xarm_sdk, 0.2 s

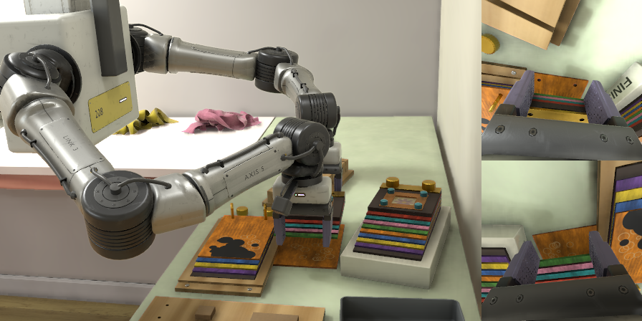R 540 -235 65, 0 -2 -100, -100 0 0, 70. L 540 -22 64, 0 -1 -100, 100 0 0, 71. Base. Camera 690 -1206 524, -24 92 -30, 97 23 -6
right.set_servo_cartesian([540.2, -235.5, 65.1, 179.9, -0.9, -90.1])
right.set_gripper_position(634)
left.set_servo_cartesian([540.0, -22.0, 63.8, -179.9, 0.7, 90.1])
left.set_gripper_position(639)
base.move(0.0, 0.0, 0.0)

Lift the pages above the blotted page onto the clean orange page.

right.set_servo_cartesian([540.5, -230.0, 42.5, 180.1, 0.0, -90.1])
right.set_gripper_position(633)
left.set_servo_cartesian([539.8, -27.4, 43.0, -180.1, 1.8, 90.3])
left.set_gripper_position(638)
base.move(0.2, 0.0, 0.0)
